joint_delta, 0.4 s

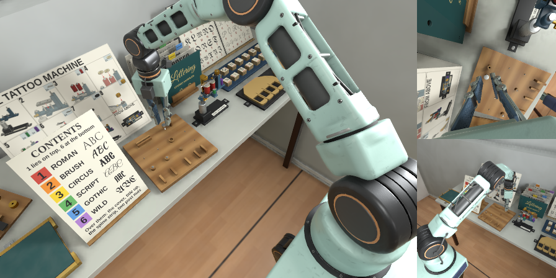R joints 20 56 29 73 -28 58 -108, 641 -38 69, 0 0 -100, -85 -52 0, 24. Torso joints 399. Base. Camera 78 279 682, 48 -44 -76, -72 -69 -5

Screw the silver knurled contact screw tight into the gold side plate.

R498511496500496489502500 B500500500
